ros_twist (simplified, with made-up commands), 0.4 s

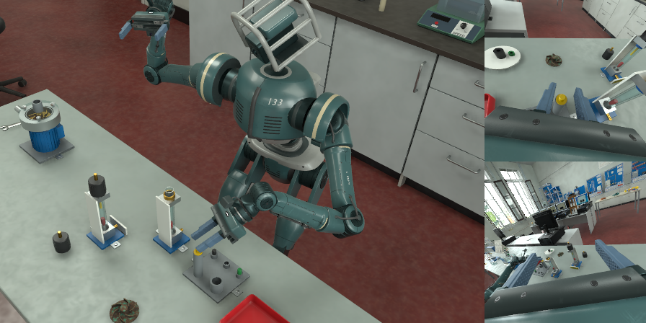R 252 -373 448, 92 37 -8, 36 -93 -11, 110. L 592 138 138, 70 -47 -54, -56 -83 0, 36. Base. Camera 1324 735 1151, -66 -43 -62, -58 82 5

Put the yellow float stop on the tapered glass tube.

right_twist: {linear: {x: 0.000, y: 0.000, z: 0.000}, angular: {x: 0.00, y: 0.00, z: 0.00}}
right_gripper: {position: 0.110}
left_twist: {linear: {x: -0.001, y: -0.001, z: -0.037}, angular: {x: 0.00, y: 0.00, z: 0.00}}
left_gripper: {position: 0.036}
cmd_vel: {linear: {x: 0.000, y: 0.000}, angular: {z: 0.000}}
